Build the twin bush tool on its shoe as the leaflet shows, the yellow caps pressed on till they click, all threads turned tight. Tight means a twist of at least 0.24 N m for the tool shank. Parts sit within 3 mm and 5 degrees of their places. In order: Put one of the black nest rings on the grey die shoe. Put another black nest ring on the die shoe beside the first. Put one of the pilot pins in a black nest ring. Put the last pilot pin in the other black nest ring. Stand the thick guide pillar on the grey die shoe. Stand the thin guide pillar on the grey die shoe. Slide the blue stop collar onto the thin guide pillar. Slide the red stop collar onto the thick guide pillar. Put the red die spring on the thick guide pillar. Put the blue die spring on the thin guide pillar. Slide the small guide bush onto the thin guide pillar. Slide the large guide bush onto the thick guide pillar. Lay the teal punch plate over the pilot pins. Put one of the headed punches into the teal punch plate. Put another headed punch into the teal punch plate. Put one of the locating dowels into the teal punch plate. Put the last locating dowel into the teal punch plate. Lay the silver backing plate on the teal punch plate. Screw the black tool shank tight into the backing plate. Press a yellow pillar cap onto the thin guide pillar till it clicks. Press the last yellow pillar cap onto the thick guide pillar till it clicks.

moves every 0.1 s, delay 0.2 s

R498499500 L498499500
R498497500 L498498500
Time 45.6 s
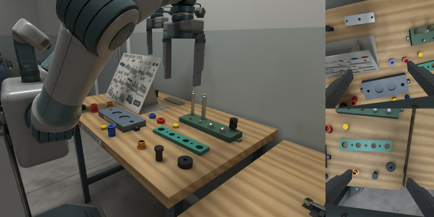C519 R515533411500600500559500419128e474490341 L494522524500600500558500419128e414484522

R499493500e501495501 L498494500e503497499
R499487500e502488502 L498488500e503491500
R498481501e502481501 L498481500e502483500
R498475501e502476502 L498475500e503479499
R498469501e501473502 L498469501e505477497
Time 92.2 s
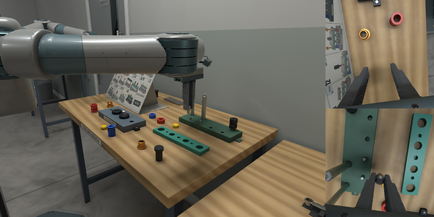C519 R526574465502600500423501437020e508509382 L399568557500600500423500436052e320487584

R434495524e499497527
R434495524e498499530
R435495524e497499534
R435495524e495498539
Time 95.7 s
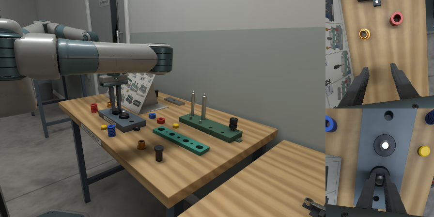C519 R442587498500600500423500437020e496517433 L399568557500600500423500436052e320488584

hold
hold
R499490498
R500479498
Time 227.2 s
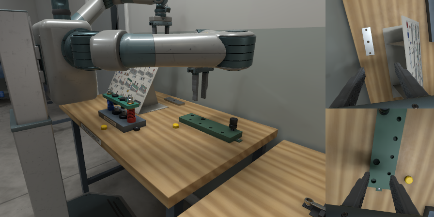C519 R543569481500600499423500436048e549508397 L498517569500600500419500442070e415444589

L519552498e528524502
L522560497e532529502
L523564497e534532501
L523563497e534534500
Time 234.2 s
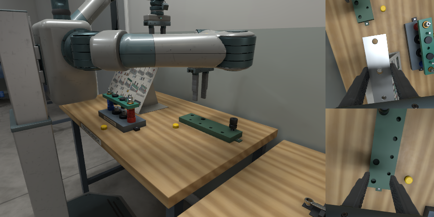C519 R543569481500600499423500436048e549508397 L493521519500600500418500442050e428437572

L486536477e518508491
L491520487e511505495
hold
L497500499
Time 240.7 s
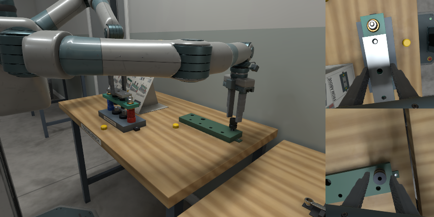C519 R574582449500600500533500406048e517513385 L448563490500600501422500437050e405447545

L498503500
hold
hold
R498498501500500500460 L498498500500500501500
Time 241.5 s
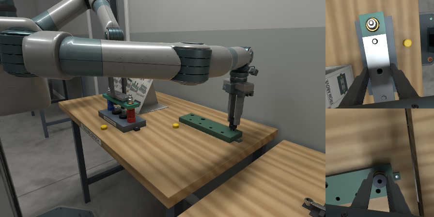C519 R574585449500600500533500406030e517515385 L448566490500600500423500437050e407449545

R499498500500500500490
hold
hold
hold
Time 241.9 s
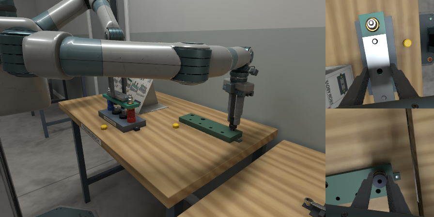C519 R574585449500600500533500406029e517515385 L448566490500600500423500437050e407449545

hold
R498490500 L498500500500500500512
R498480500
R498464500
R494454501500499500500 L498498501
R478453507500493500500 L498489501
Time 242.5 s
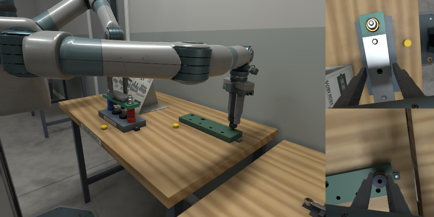C519 R574583449500600500533500406029e517514385 L448566490500600500423500437062e407449545

R459460513500486500500 L496480505500500499500e487490504
R443470518500481500500 L487475519
R436478520500478500500 L476476536500500499483
R433482521500477501500e499493493 L467482550e449497541
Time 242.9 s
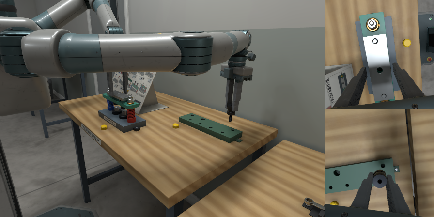C519 R569569451500600500540500408029e517507383 L448564490500600500423500437062e405448546

R432484522500476501500e500493499 L463489557e444501543
R432484522500476501500e500493503 L462495558e444506542
R432484521500476501500e500494508 L462499557e443513542
R432484521500477501500e501494513 L463508555e446529547
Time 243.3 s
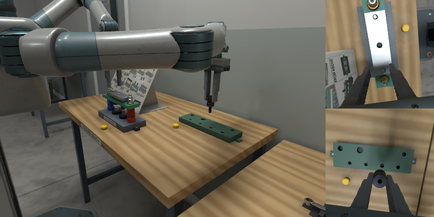C519 R548562458501600500562500421029e516505378 L439557504501600500422500437045e389445557

R432484521500477501500e501493517 L464517555e447545550
R432484522500477501500 L465525555e448557550
R432485523499476501500 L466526553e447561544
R432484522499476501500 L471523544e454550533
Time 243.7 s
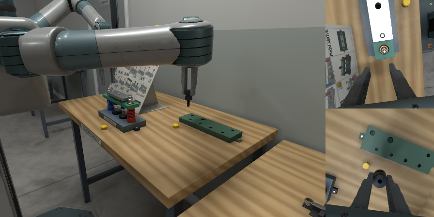C519 R526557464501600500581500441029e517502381 L427559523501600499422500437045e369453573

R432484521500476501500 L477517533
R432484520500476501500 L487510519
R433485520500476501500
R433485521500476501500
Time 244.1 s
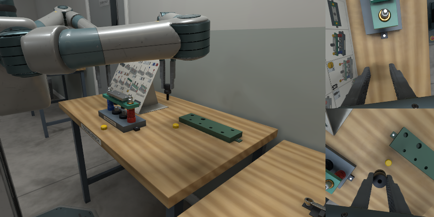C519 R503552472501600500594499465029e517499389 L417568539501600499423500437045e352470586

R434485521500477501500
R433487521500477501500e490488551 L499499499
R432490521500477500500e488487552
R432496521500476500500
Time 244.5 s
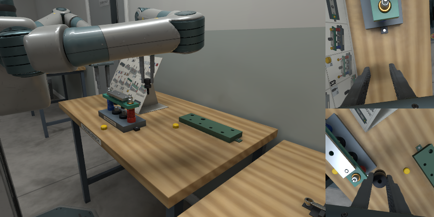C519 R481548479500600500600500493029e515496404 L415569542500600500422500437045e349472587

R434501520501477500500
R445505516500480501500
R458507512500485501500
R476504506500491501500
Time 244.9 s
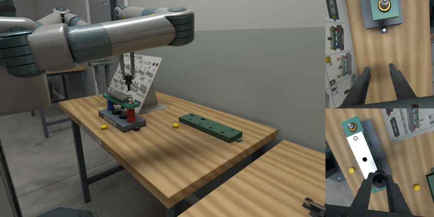C519 R458546487501600500598499520029e511492422 L415569542501600500423500437045e349472587

R488502502
hold
hold
hold
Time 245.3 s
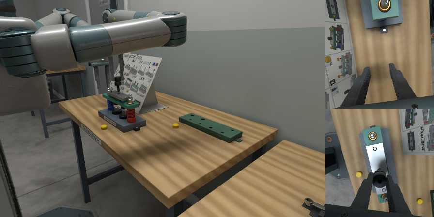C519 R447548490500600499594500533029e507493432 L415569542501600500423500437045e349472587

hold
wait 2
R501499497 L501498497
hold
R501499497
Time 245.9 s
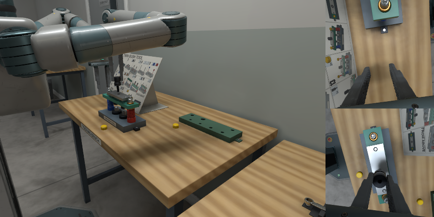C519 R447548490500600500594500533029e507493432 L415569542501600500423500437045e349472587

hold
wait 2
R500502499
R500505499
R500508499
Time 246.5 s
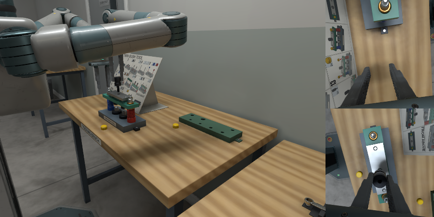C519 R448548490500600500594500533029e507493432 L415569541501600500423500437045e350471587

R500510499
R500514498
R500517498
R500516498
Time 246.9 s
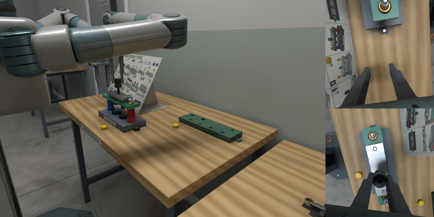C519 R448551490500600500594500533029e508495432 L415569541501600500423500437045e350471587

R499512498
hold
hold
hold
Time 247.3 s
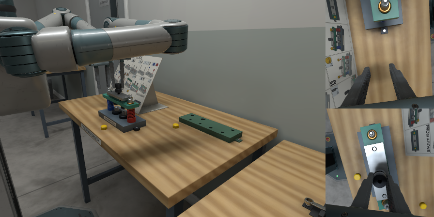C519 R448557490500600500594500533030e508499432 L415569541501600500423500437045e350471587

R500500498500523500500e500494498
R500500498500546500500
R500500498500564500500
R500500498500569500500
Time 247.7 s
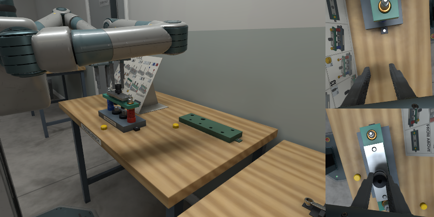C519 R448557490500600500596500529029e508499432 L415569541501600500423500437045e350471587

R500500498500570500500
R500500498500570500500e499489498
R500500498500570500500
R500500498500570500500
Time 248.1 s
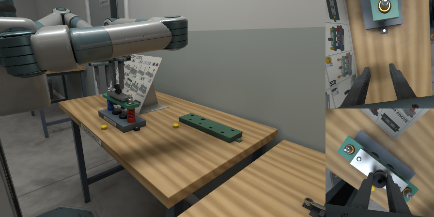C519 R448557490500600500589500454029e508496431 L415569541501600500423500437045e350471587

R500500498500570500500e498487498
R500500498500570500500
R500500498500570500500
R500500498500570500500
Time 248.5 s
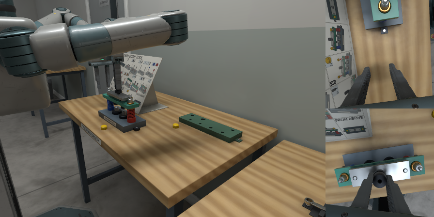C519 R448557490500600500528500404029e508491430 L415569541501600500423500437045e350471587

R500500498500570500500e497486499
R500500498500570500500
R500500498500570500500
R500500498500570500500
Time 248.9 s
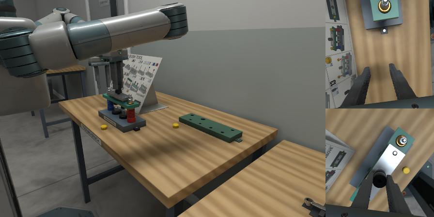C519 R448557490500600500449500414029e507487430 L415569542501600500423500437045e350471587

R500500498500570500500e496483498
R500500498500570500500
R500500498500570500500
R500500498500570500500
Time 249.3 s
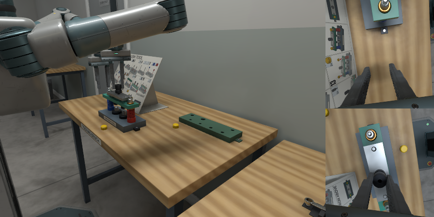C519 R448557490500600500402500479029e506481429 L415569541501600500423500437045e350471587

R500500498500570500500
R500500498500570500500e494483499
R499500498500570500500
R499500498500570500500
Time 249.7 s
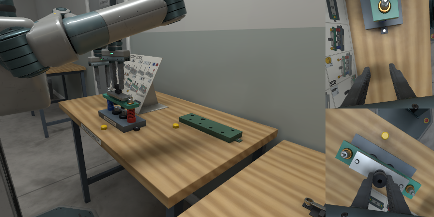C519 R448557490500600500418500557029e504476429 L415569541501600500423500437045e350471587

R499500498500570500500
R499500498500567500500
R499500498500548500500e494487500
hold
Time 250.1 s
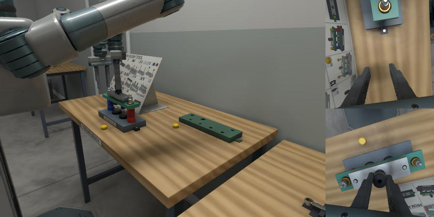C519 R448557490500600500485500599029e502469428 L415569541501600500423500437045e350471587

hold
hold
hold
R500499498500500500500
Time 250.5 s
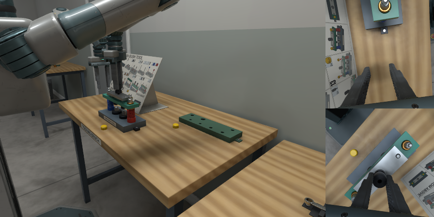C519 R448557490500600500527500596029e500465428 L415569541501600500423500437045e350472587

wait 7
R500499498500500500511
hold
hold
hold
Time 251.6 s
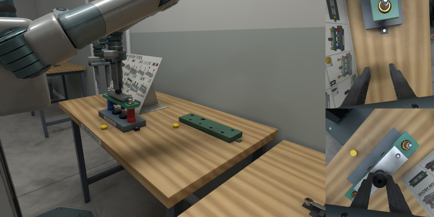C519 R448557490500600500527500596040e500465428 L415569542501600500423500437045e350471587

R499499500
R499499500500486500500
R499499500500465500500
R500500499500446500500
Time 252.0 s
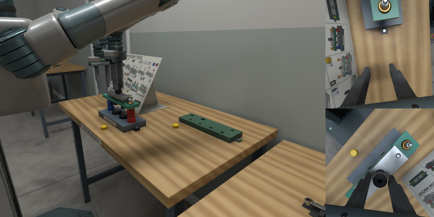C519 R448557490500600500527500596040e500465428 L415569541501600500422500437045e350471587

R500500499500436500500
R500499499500434500500e508519500
R500499499500433500500
R499499499500433500500
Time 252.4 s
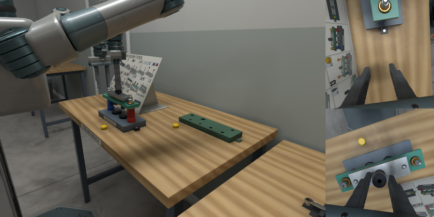C519 R448557490500600500468500595040e502470429 L415569541501600500423500437045e350471587

R500500499500433500500
R500500498500433500500e506518501
R500499498500433501500
R500499498500433500500
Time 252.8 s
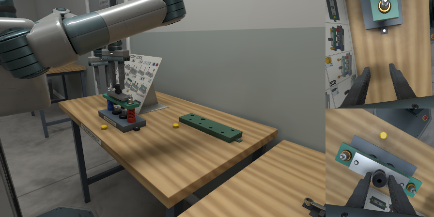C519 R448557491500600500410501544040e504476429 L415569541501600500423500437045e350472587

R499499499500433500500e504516502
R500500499500433500500
R499499499500433500500
R500500498500433500500e504515500
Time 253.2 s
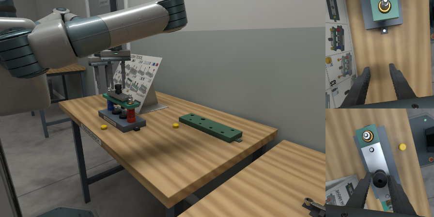C519 R448557490500600500405500468040e506482429 L415569541501600500423500437045e350472587

R500499498500433500500
R500499498500433500500
R499499499500433500500
R500499499500433500500
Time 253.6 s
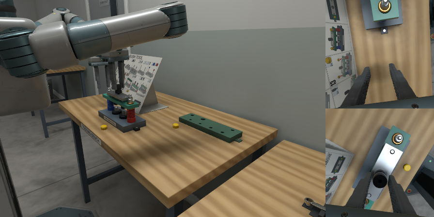C519 R448557490500600500455500410040e507486430 L415569541501600500423500437045e350471587

R499500499500432500500e502512501
R500500499500432500500
R499500499500433500500
R499499498500433500500
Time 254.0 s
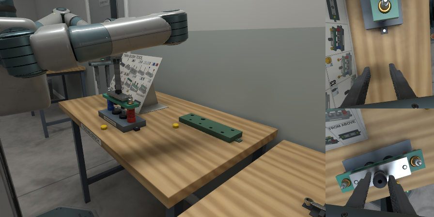C519 R448557491500600500532500405040e508492431 L415569541501600500423500437045e350472587

R500499498500433500500
R500499498500433500500
R500499499500433499500e500510503
R500499499500433499500
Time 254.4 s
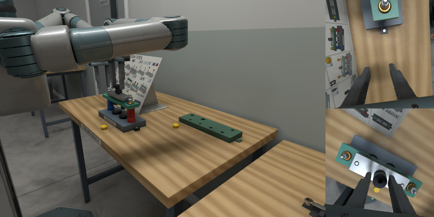C519 R448557490499600500590501456040e508496431 L415569541501600500423500437045e350472587

R500499499500433499500
R500500498500446500500
R500500499500468500500
R500499498500487500500
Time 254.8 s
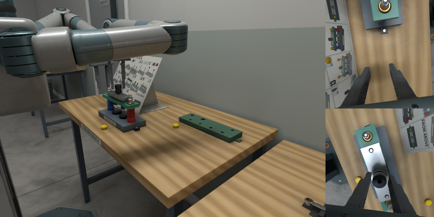C519 R448557490500600500595500532040e508499432 L415569541501600500423500437045e350472587

R499499499500497500460
hold
hold
hold
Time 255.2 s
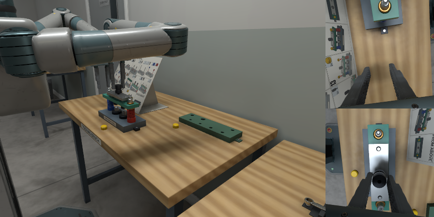C519 R448557490500600500587500549029e508501432 L415569541501600500423500437045e350472587

hold
R500499499500514500500
R500500499500536500500e500492498
R500500499500555500500
R500500499500565500500
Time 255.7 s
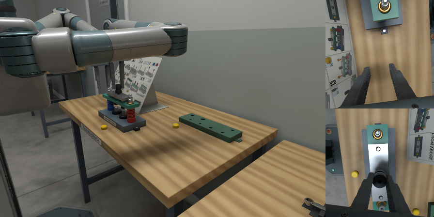C519 R448557490500600500590500543029e508501432 L415569541501600500423500437045e350472587

R500500499500567500500
R500500499500568500500
R500500499500568500500e500490497
R500500499500569500500
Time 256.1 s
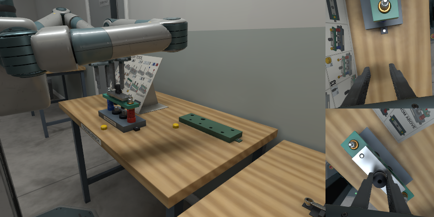C519 R448557490500600500596500471029e508497432 L415569541501600500423500437045e350471587

R500500499500568500500
R500500499500568500500
R500500499500568500500e499487497
R499500499500569500500
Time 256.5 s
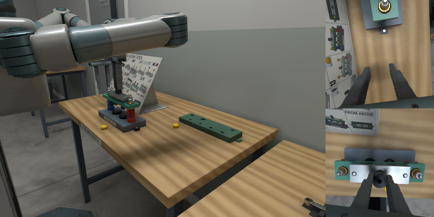C519 R448557490500600500546500411029e508494431 L415569541501600500423500437045e350472587

R499500499500569499500
R499500499500568499500
R500500499500568500500
R500500499500568500500e497485498
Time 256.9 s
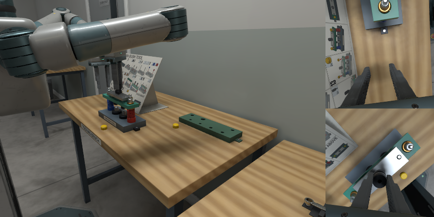C519 R448557490500600500468500405029e507489430 L415569541501600500423500437045e350471587

R500500499500568499500
R500500499500568499500
R500500499500568499500
R500500500500569500500
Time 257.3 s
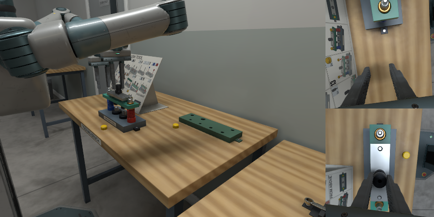C519 R448558490500600500410500456029e506484429 L415569541501600500423500437045e350471587

R500499500500569500500e495484499
R500499499500569500500
R500500499500568499500
R500500499500568499500
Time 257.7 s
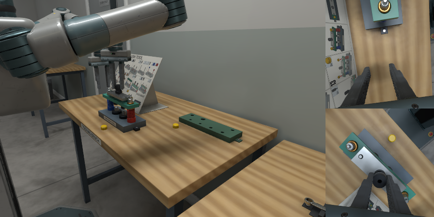C519 R448558490499600500406499534029e505479429 L415569541501600500423500437045e350471587

R500500499500568499500e493482501
R500499499500568500500
R500499499500568500500
R500499499500568500500
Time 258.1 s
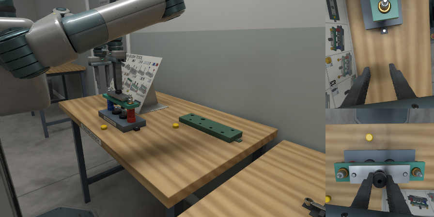C519 R448558490500600500459500591029e503473428 L415569541501600500423500437045e350472587

R500499499500555500500
R500499499500533500500
hold
hold
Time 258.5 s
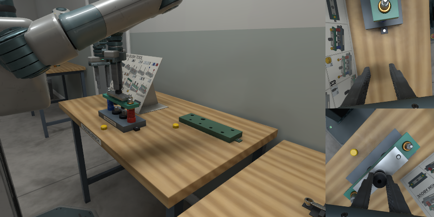C519 R448558490500600500529500596029e501467428 L415569541501600500423500437045e350471587

R500499499500501500500
hold
hold
R500499499500500500511
hold
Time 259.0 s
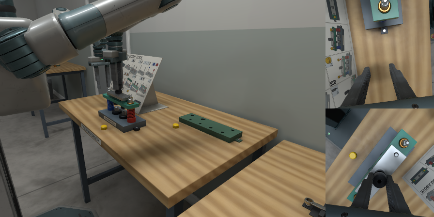C519 R448558490500600500536500593029e500467428 L415569541501600500423500437045e350471587

hold
hold
R499500498500495500500
R499500498500476500500e502505500
R499500498500455500500
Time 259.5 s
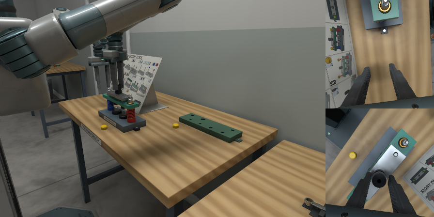C519 R448558491500600500536500593040e500467428 L415569541501600500423500437045e350471587

R500499499500440500500
R500499499500434500500
R500499499500433500500
R500499498500433500500e507518501
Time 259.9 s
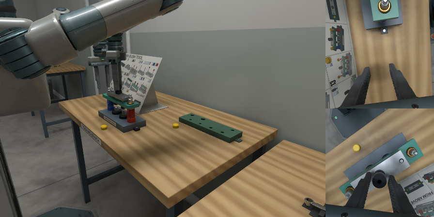C519 R448558490500600500496500600040e501469429 L415569541501600500423500437045e350472587

R500500498500433500500
R500499499501433500500
R500500499500433500500
R500499499500433500500e505517501
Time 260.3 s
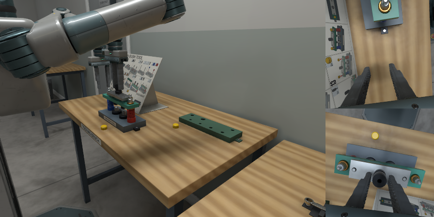C519 R448558491500600500426500568040e504475429 L415569541501600500423500437045e350471587

R500500498500433500500
R499499498500433500500
R499500498500433500500e504516501
R499499499500433500500
